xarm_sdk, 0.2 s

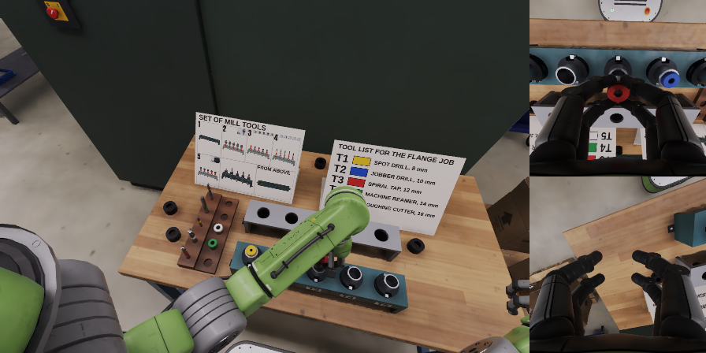R 354 -544 239, 0 1 -100, 28 96 0, 40, tips 19 -28 147, 18 28 147, -18 28 146, -18 -28 146. L 389 -83 202, 0 0 -100, 0 100 0, 4, tips 19 10 145, 18 -9 146, -18 -9 146, -18 10 145. Base. Camera 106 14 884, 60 13 -79, 21 -98 0
right.set_servo_cartesian([353.6, -543.8, 239.4, 179.7, -0.2, 163.4])
right.set_gripper_position(269)
right.move_thumb(18.9, -28.2, 146.6)
right.move_index(18.4, 27.8, 146.7)
right.move_middle(-18.4, 28.2, 146.3)
right.move_ring(-18.4, -28.2, 146.3)
left.set_servo_cartesian([389.4, -83.4, 201.5, 179.9, 0.0, 180.0])
left.set_gripper_position(26)
left.move_thumb(18.8, 10.4, 145.4)
left.move_index(18.4, -9.5, 145.7)
left.move_middle(-18.4, -9.1, 145.6)
left.move_ring(-18.4, 10.1, 145.3)
base.move(0.0, 0.0, 0.0)

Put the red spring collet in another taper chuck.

right.set_servo_cartesian([353.5, -543.9, 239.2, 179.7, -0.2, 163.4])
right.set_gripper_position(270)
right.move_thumb(18.5, -28.7, 146.1)
right.move_index(18.4, 27.7, 146.8)
right.move_middle(-18.4, 28.5, 146.2)
left.set_servo_cartesian([389.1, -82.7, 180.9, 180.0, 0.0, 180.0])
left.set_gripper_position(0)
left.move_thumb(18.8, 3.3, 142.4)
left.move_index(19.4, 2.5, 139.7)
left.move_middle(-17.4, 1.1, 141.4)
left.move_ring(-17.4, -1.7, 140.3)
